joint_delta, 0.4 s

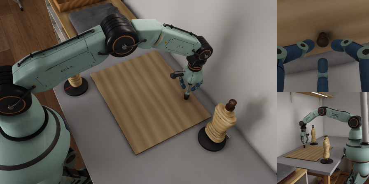R joints 23 61 55 2 59 -53, 610 -262 80, 0 -1 -100, 87 50 0, 31, tips 0 -24 147, 20 12 147, -20 11 147. Torso joints 311. Base. Camera -44 -592 961, 43 43 -80, 73 -68 2

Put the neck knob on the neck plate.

R499543481503472499499t500501500i500500500m500500500 B500500500
